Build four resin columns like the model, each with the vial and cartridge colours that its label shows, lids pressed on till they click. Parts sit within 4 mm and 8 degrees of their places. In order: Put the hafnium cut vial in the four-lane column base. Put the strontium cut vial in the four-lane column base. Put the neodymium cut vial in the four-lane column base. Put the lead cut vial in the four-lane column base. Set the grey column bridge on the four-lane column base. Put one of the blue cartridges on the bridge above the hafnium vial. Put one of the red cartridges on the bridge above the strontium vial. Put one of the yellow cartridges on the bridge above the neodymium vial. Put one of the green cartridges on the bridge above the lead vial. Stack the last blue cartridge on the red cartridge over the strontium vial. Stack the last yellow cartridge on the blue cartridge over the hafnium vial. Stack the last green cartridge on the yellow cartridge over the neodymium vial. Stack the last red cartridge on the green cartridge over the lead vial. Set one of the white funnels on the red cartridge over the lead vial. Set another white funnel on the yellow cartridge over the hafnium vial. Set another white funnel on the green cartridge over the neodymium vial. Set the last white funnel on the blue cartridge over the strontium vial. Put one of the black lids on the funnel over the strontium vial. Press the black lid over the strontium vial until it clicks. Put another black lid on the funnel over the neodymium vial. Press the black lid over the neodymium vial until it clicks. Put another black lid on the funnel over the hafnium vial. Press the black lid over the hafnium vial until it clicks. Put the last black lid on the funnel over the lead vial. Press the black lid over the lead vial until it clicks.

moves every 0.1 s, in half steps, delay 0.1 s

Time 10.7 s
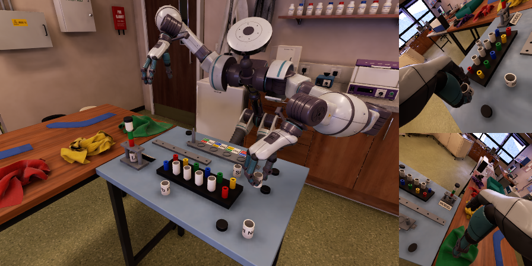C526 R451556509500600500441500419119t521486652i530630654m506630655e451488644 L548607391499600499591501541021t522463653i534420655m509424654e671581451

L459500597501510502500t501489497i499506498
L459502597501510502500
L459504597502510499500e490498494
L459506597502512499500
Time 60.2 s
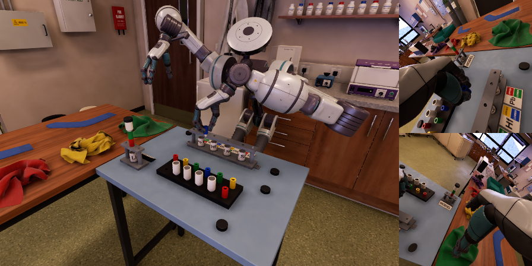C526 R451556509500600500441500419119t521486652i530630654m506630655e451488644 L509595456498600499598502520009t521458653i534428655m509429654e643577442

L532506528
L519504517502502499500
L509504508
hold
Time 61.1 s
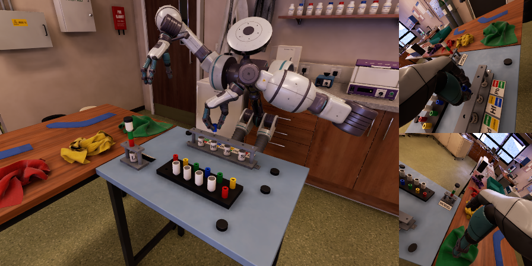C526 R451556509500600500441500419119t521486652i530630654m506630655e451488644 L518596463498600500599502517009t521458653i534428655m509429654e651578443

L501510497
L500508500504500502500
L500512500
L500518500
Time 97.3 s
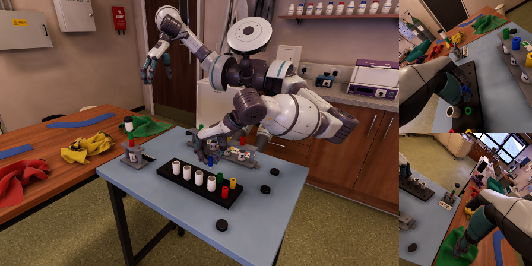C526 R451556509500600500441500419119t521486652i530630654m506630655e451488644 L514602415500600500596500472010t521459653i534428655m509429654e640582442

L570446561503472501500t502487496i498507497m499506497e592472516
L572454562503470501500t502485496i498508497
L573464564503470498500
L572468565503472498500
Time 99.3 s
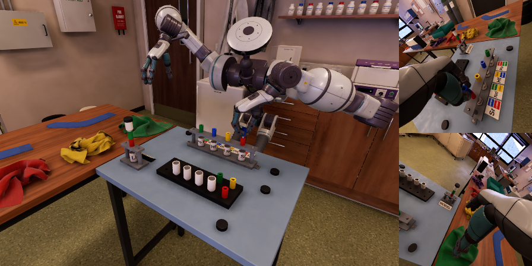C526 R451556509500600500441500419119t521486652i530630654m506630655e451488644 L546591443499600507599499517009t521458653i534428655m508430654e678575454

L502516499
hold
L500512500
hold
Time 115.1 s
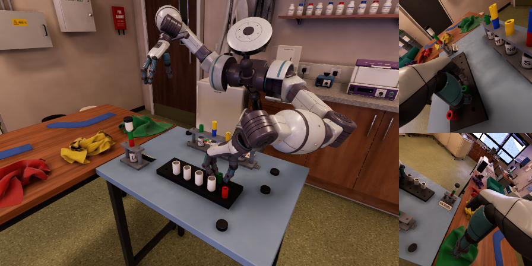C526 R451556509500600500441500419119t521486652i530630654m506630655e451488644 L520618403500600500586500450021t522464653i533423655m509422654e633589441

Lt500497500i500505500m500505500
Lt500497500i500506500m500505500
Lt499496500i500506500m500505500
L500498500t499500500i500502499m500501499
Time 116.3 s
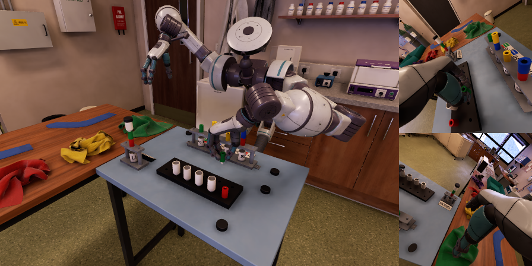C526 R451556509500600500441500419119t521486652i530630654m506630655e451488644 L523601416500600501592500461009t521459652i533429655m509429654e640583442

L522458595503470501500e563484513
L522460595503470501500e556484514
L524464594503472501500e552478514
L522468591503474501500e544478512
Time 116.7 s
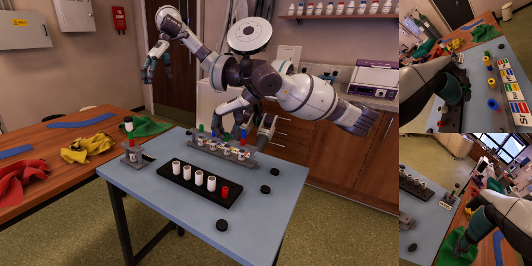C526 R451556509500600500441500419119t521486652i530630654m506630655e451488644 L528591436500600501598500482009t521459652i534430654m509430654e654579444

L519478577504478500500e535484510
L513486559504482500500
L509496536502488499500
L505500520
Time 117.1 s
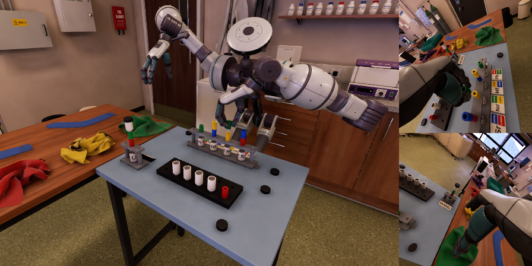C526 R451556509500600500441500419119t521486652i530630654m506630655e451488644 L531587452500600502600500498009t521459652i534430654m509430654e662575447

L502502508
hold
hold
hold
hold
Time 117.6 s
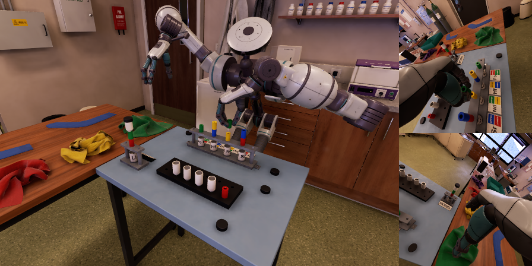C526 R451556509500600500441500419119t521486652i530630654m506630655e451488644 L532587454500600503600500499009t521459652i534430654m509430654e663575447

L496506500499500494500
L494512501496500489500
L496510500495500491500
L500508500
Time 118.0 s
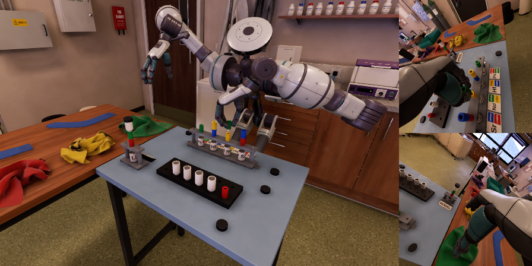C526 R451556509500600500441500419119t521486652i530630654m506630655e451488644 L531589454505600501600495499009t521459652i534430654m509430654e660574446

L501512502
L501520502
L500522500t503485496i498508497
L499518498
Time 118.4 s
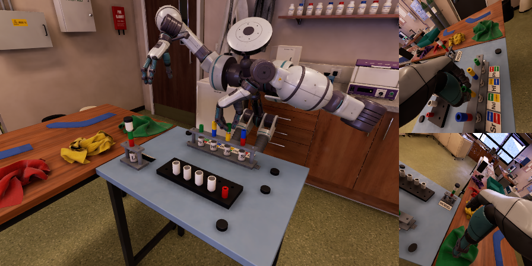C526 R451556509500600500441500419119t521486652i530630654m506630655e451488644 L531592454506600500600494499009t521459652i534430654m509430654e660575446

L500514500
L502510499
hold
hold
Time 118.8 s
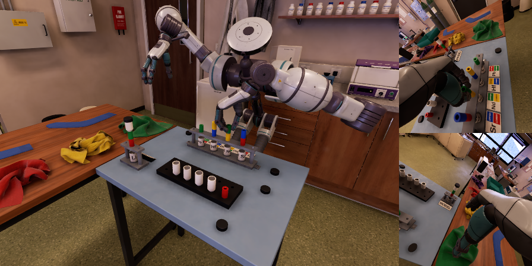C526 R451556509500600500441500419119t521486652i530630654m506630655e451488644 L531593454506600500600494499009t521459653i534430654m509430654e660576446

L500504500t502489497i499506498m500504498
L499502498t501496499i500502499m500501499
Lt500501500i500499500m500499500
L502502499
Lt500501500i499499500m500499500
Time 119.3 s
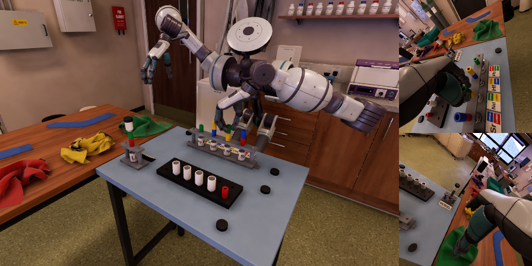C526 R451556509500600500441500419119t521486652i530630654m506630655e451488644 L531593454506600500600494499011t521460653i534429654m509429654e660576446

L500500500m500499500
Lt500503500i500497500m500497500
L500498500t500507500i500491500m500490500
L500482500t500509500i500486499m500488500
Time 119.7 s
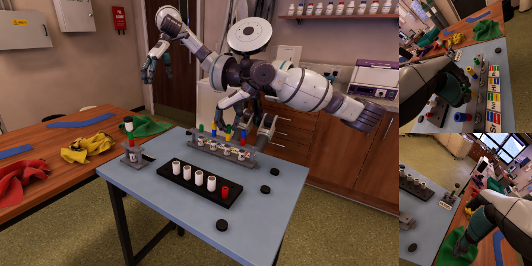C526 R451556509500600500441500419119t521486652i530630654m506630655e451488644 L531593454506600500600494499017t521463653i534426655m509426654e660576446

L500464500t500505501i500491500m500492501
L503454501500500504500t500501500i500497500e500480500
L509454499501500506500t500498500e514482504
L520468498500498507500
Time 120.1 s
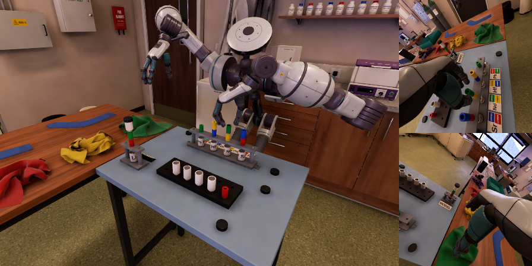C526 R451556509500600500441500419119t521486652i530630654m506630655e451488644 L532585454504600500600496499033t521469653i533416654m509416655e660574446

L527486498500498507500
L527502498501500506500
L522508499
L512516500
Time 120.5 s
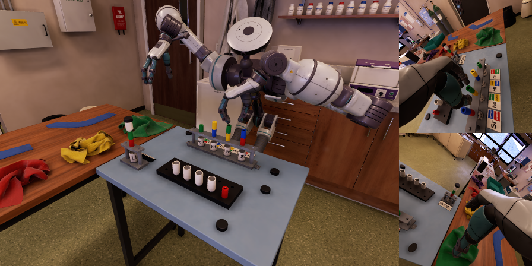C526 R451556509500600500441500419119t521486652i530630654m506630655e451488644 L537583453499600501600501500031t521468653i533416654m509416655e666573448

L503522501
L499526498
L499526498
L499528498
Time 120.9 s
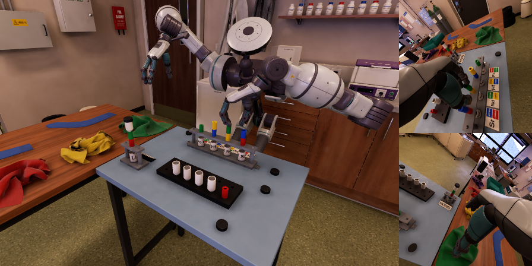C526 R451556509500600500441500419119t521486652i530630654m506630655e451488644 L537587453499600501600501500031t521468653i533417654m509416654e669575450

L497528499i500499501
L498528497
L500528496m501498501
Li501497502m501497501
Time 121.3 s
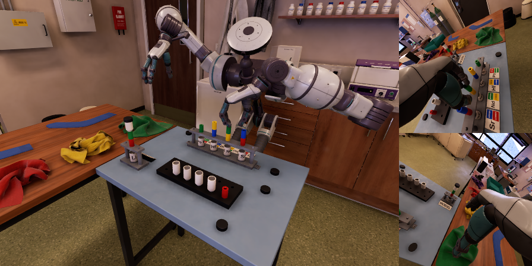C526 R451555509500600500441500419119t521486652i530630654m506630655e451488644 L537588454497600501600503500029t521468653i533419653m509418653e670576450

Li501496502
L501526497i501495502m501496502
L501512497m500497502
L500498496i501494502
L496484489499498494500m500498501
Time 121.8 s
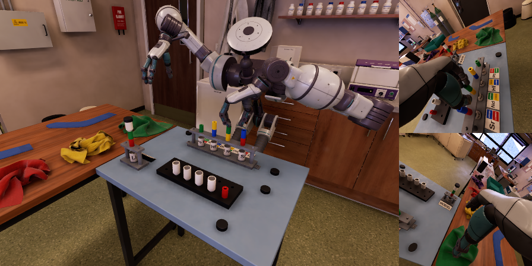C526 R451556509500600500441500419119t521486652i530630654m506630655e451488644 L537587453497600501600503500030t521468653i534418654m510416654e670576450

L493474476500496496500e479480491
L487482450501490497500i499502499m500501499
L484498424500486500500i499503499
L480516408500484500500m500502499
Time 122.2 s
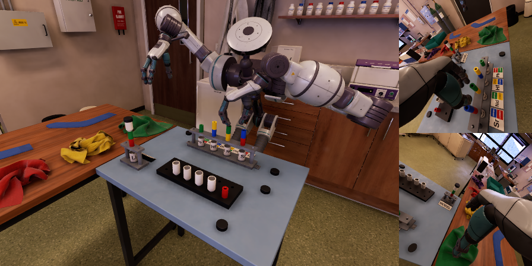C526 R451556509500600500441500419119t521486652i530630654m506630655e451488644 L536583447500600501600500504033t521468653i534414656m509415655e666573448

L477524400497482499500
L477528400497482499500e477504492
L478530402498482501500e477504492
L481532403498480501500e474508492
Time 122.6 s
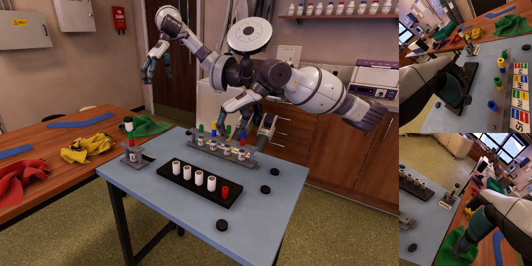C526 R451556509500600500441500419119t521486652i530630654m506630655e451488644 L531589424500600502598500518031t521468653i533416655m509416654e660575446

L480536401497480499500e469510490
L478536402496482500500
L478540405497482502500
L480544408497482502500
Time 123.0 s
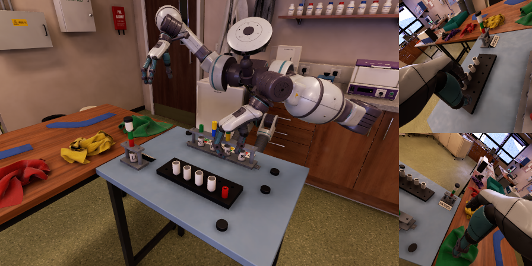C526 R451556509500600500441500419119t521486652i530630654m506630655e451488644 L527595405500600501595500530031t521468653i533416655m509416654e654577444

L483548413497484499500
L486554435497488499500e475516496
L491560459e491518501
L496560481497496502500e504520502
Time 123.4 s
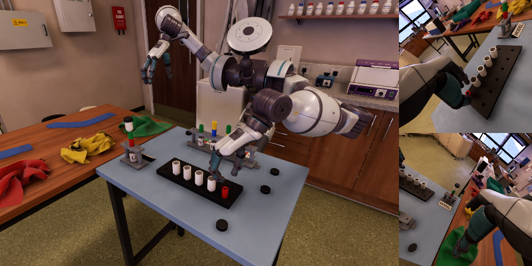C526 R451556509500600500441500419119t521486652i530630654m506630655e451488644 L523607386500600501591500541031t521468653i533416655m509416654e646582443

L500552496
L500532500
L500516500
L500506500
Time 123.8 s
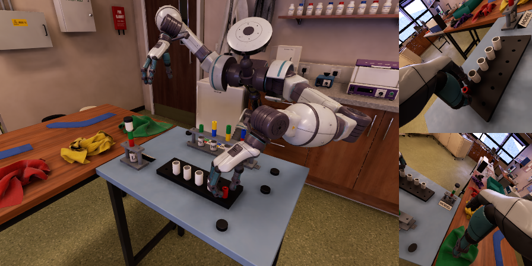C526 R451556509500600500441500419119t521486652i530630654m506630655e451488644 L523616385499600500591501542031t521468653i533416655m509416654e647584443

hold
hold
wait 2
L500504500t500497500i500504500m500503500
L502506499501500497500t500496500i500506500m500505500
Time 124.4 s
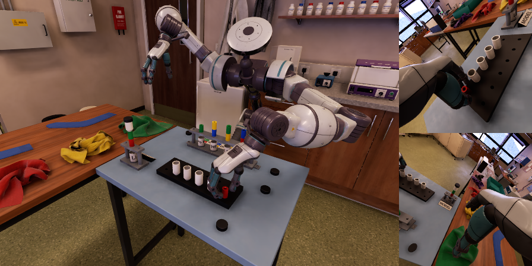C526 R451556509500600500441500419119t521486652i530630654m506630655e451488644 L523617385499600500591501542031t521468653i533416655m509416654e647585443

Lt500496500i500506500
L500500500500500500500t500496500i500506500m500505500
Lt500497500i500506500m500505500
Lt500497500i500506499m500505500
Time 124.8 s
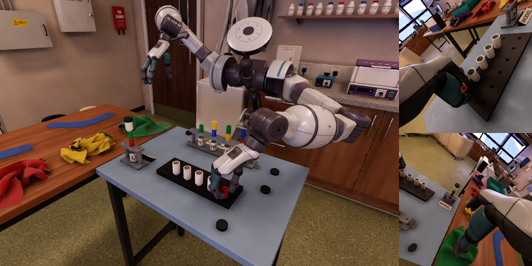C526 R451556509500600500441500419119t521486652i530630654m506630655e451488644 L523618385500600500591500542019t521463653i534424655m509423654e647585443

Lt500496500i500506499m500505500
L500498500t500496500i500501500m500505500
L500488500t500501500m500505500
L500474500t500496499i499502499m499501499
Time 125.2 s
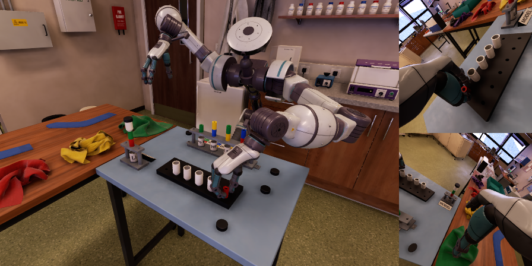C526 R451556509500600500441500419119t521486652i530630654m506630655e451488644 L523617385500600500591500542013t521461654i534428655m510428655e647585443

L500454500t501490497i499505498m499503498
L498440508t501489497
L491440533500504500500t501489497i499505499m500504498e498470497
L486448561500506500500t501489497e503474498
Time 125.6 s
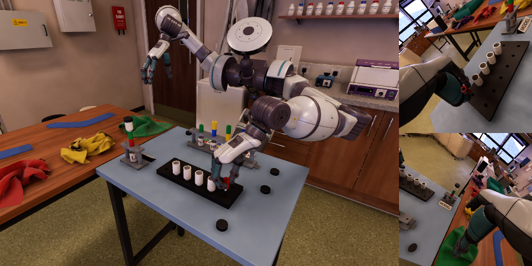C526 R451556509500600500441500419119t521486652i530630654m506630655e451488644 L522607386500600500591500542011t521459653i534428654m509428654e646582443

L484456581502506499500i499506498m500505497
L481462592502508499500t501488497i499507498m499506498
L478466595503508501500t501486496m499507497
L478468595503508501500t501485495i499508497
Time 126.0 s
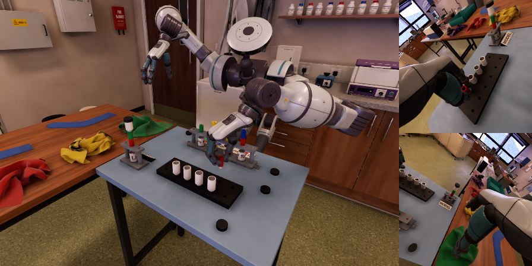C526 R451556509500600500441500419119t521486652i530630654m506630655e451488644 L519598404500600500593500537010t522459653i534429655m509428654e647578442

L478470595502508499500m500507497e492486498
L477472596502508499500t501485496e489484497
L477472596503510501500e486486496
L478476598503510501500e486490496
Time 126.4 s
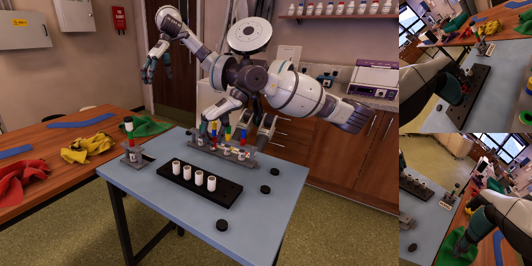C526 R451556509500600500441500419119t521486652i530630654m506630655e451488644 L514591425500600501595500531009t521459653i534430654m509428654e646575442

L478476598503508501500e479490496
L478478598503508501500e472490495
L478482598502508499500e469490495
L478484598502508499500e467490494
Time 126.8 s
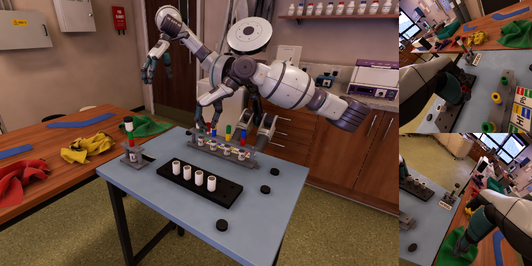C526 R451556509500600500441500419119t521486652i530630654m506630655e451488644 L509586447500600501597500525009t521458653i534430654m509428654e642573441

L477488596503508501500e465490495
L480496590503508501500e467496496
L484504576502508499500e470498496
L489512557502506499500
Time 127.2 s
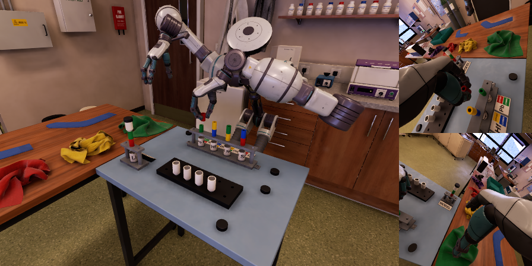C526 R451556509500600500441500419119t521486652i530630654m506630655e451488644 L504584467500600502598500519009t521458653i534430654m509428654e634571440

L491514533
L496516514
hold
hold
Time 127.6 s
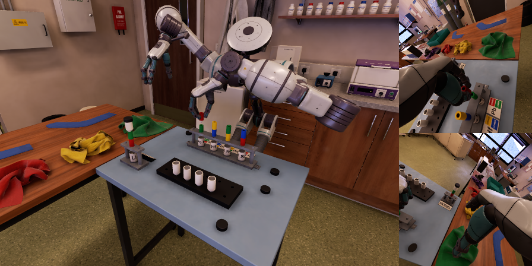C526 R451556509500600500441500419119t521486652i530630654m506630655e451488644 L503587474500600502599499517009t521458653i534430654m509428654e630572440

hold
L500500500
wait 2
L500508500
L498516501497500499500
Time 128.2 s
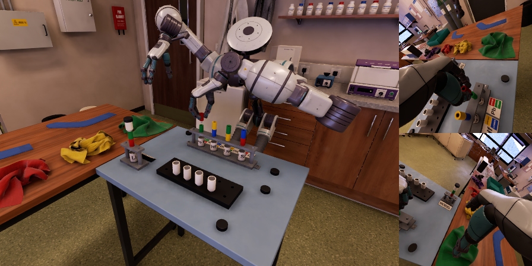C526 R451556509500600500441500419119t521486652i530630654m506630655e451488644 L503587473500600503599500517009t521458653i534430654m509428654e631572440

L498520501
L498520501
L500520500
L500520500
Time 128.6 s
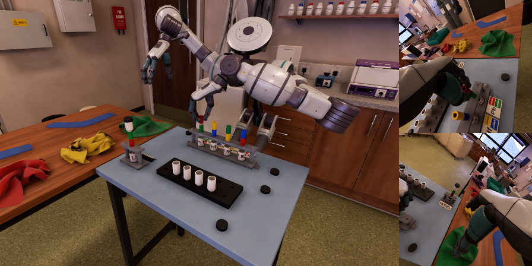C526 R451556509500600500441500419119t521486652i530630654m506630655e451488644 L503591474500600501599499517009t521458653i534430654m509428654e631574440

L500518500
hold
hold
hold
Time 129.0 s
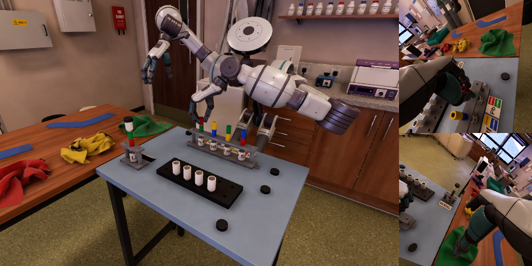C526 R451556509500600500441500419119t521486652i530630654m506630655e451488644 L503593474500600501599500517009t521459653i534430654m509429654e631575440

L500504500t500492498i499503499m500504499
L500502500t501500500i500500501m500500501
L500502500t500501500i500499500m500499500
hold
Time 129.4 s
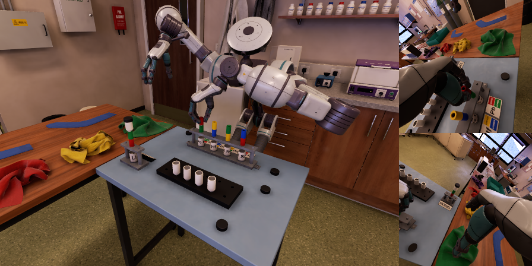C526 R451556509500600500441500419119t521486652i530630654m506630655e451488644 L503593474500600501599500517011t521460653i534429655m509428655e631575440

Lt500500499i500499499m500499499
Lt500501500i500499500m500499500
Lt500505500i500494500m500494500
L500498500t500509500i500488500m500489500
L500482500t500507500i499489500m500489500
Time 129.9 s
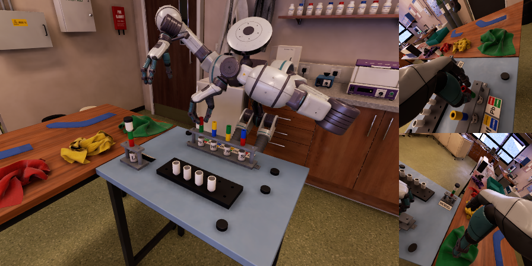C526 R451556509500600500441500419119t521486652i530630654m506630655e451488644 L503593474500600501599499517019t521464653i534425654m509423654e631575440

L500464500t500503500i499494500m500495500e499474498
L503452501e499470498
L508450502t500499500
L515468503498500501500
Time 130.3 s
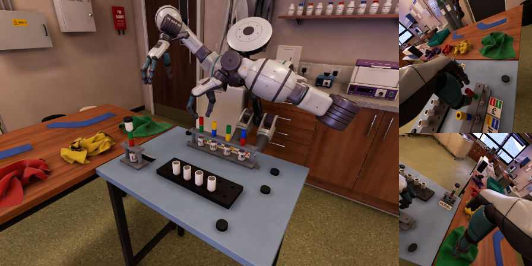C526 R451556509500600500441500419119t521486652i530630654m506630655e451488644 L503585474500600501599500517032t521468653i533416654m509416654e630571440

L523486503
L524502502
L523508503
L513516502
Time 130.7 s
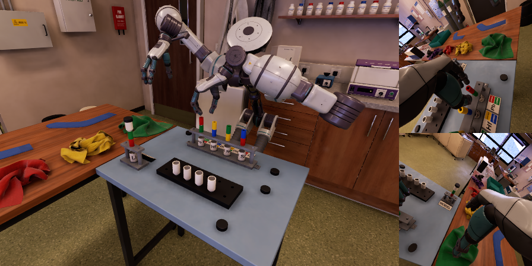C526 R451556509500600500441500419119t521486652i530630654m506630655e451488644 L508583474499600500599500517031t521468653i533416654m509416654e634569440

L503520501
L497526499
L496530498
L499528498
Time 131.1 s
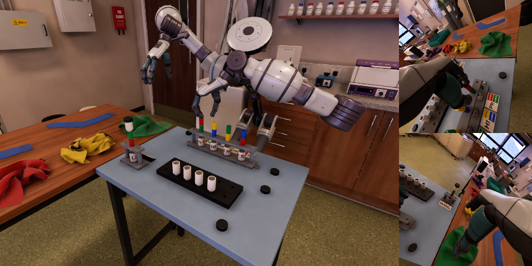C526 R451556509500600500441500419119t521486652i530630654m506630655e451488644 L508587475499600501599501517030t521468653i533417654m509417654e636572440

L501532497i500499501m500499501
hold
L498528497i501497502m500498502
Lm500497502
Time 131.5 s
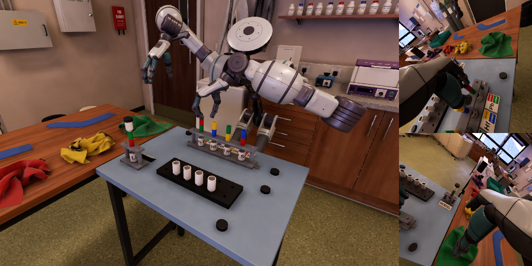C526 R452555509500600500441500419119t521486652i530630654m506630655e451488644 L508588475497600500598503517029t521468653i533419653m509418653e637573441

Li501496502
L501526497t500502500i501492502m501493502
L501512497t500506500i501487502m501488502
L498498497i501486502m501487502
L490486487i501487502m500489502e487480498
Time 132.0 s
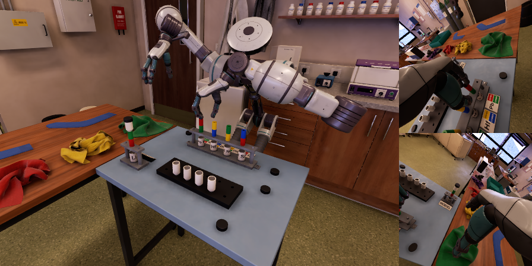C526 R452556509500600500441500419119t521486652i530630654m506630655e451488644 L508587474498600501598502517042t521472653i534410655m510410655e636573440

L484478472i500494501
L474484446i499503499m499502499
L462502422i499506499m500505499
L456516408m500505499
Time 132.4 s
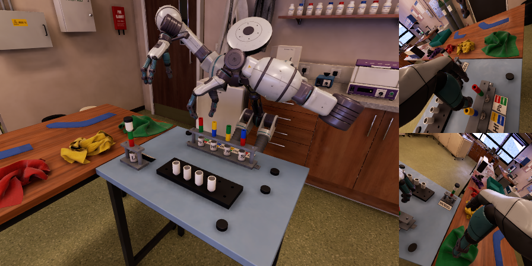C526 R451555509500600500441500419119t521486652i530630654m506630655e451488644 L503584463500600501599500517046t521474653i534408655m509407655e632571440

L453522402e471510498
L453524402e471508498
L453524405i500501500e469510499
L454530407
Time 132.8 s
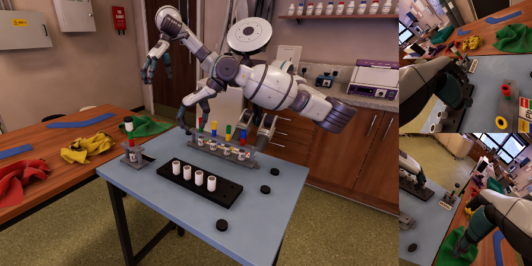C526 R451556509500600500441500419119t521486652i530630654m506630655e451488644 L494589445500600502599499517044t521474653i533410655m509410655e627573440

L455536408
L457546409
L458550414e462518501
L464560426497500502500e469518502
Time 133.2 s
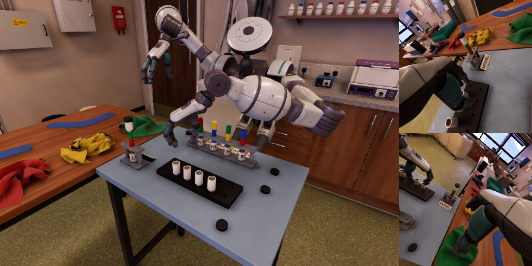C526 R451556509500600500441500419119t521486652i530630654m506630655e451488644 L483599423500600502599499517043t521474653i533410655m509410655e616578440

L472568442
L485568465
L495560487
L499538498
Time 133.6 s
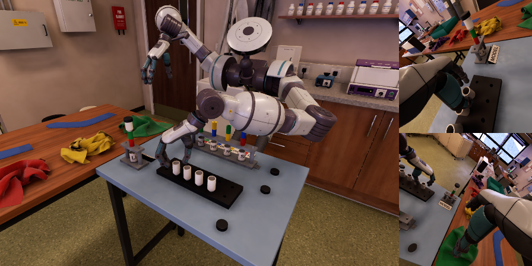C526 R451556509500600500441500419119t521486652i530630654m506630655e451488644 L479611414500600501599500517043t521474653i533410655m509410655e613583440

L501516502
L501504502
hold
hold
